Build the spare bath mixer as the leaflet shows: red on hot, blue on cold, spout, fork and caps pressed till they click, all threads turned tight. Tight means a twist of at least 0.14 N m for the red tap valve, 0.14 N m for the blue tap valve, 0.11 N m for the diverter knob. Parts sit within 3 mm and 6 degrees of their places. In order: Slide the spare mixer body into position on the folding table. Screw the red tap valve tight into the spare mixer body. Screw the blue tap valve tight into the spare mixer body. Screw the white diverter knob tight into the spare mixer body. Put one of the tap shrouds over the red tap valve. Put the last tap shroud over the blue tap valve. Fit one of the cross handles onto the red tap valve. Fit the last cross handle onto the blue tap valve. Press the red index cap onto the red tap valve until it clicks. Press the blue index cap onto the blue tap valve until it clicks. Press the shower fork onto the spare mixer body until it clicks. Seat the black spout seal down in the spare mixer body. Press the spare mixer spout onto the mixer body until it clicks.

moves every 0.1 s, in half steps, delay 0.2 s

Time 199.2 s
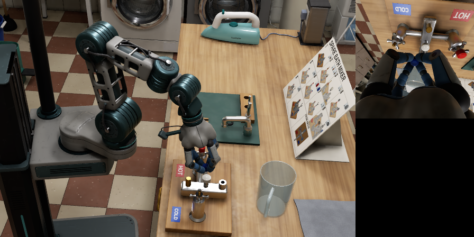C540 R527764509519597488572494569014t500483656i516500657m500516657r483500657e457684551

R494520458511504518500
R498514480506502508500
hold
R500500500
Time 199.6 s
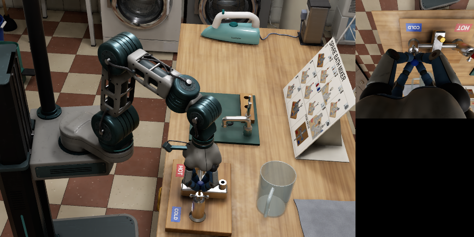C540 R525768498500600500576500565014t500483656i516500657m500516657r483500657e469685540

hold
hold
R499502502
R499506502
R499508502
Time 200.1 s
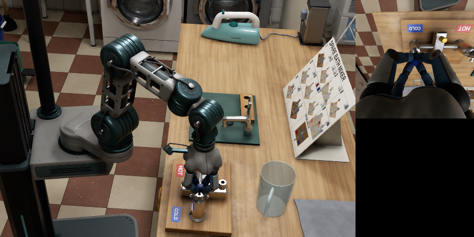C540 R525768497500600500576500565014t500483656i516500657m500516657r483500657e469685540

R499510502
R499512502
R500512500
R500512500
